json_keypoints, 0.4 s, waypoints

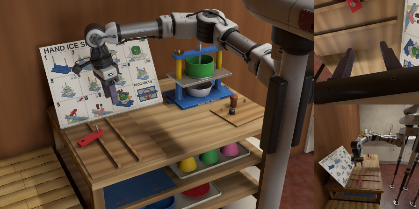R 709 349 139, -3 -15 -99, 100 6 -4, 52. Camera -430 697 740, 80 -36 -47, -43 -90 -2
{"arm": {"points": [712.1, 366.0, 257.2, 672.8, 346.2, 139.9, 744.3, 350.8, 137.1]}}

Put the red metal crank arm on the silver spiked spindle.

{"arm": {"points": [673.3, 471.7, 207.7, 639.0, 440.4, 91.4, 707.7, 460.8, 87.8]}}
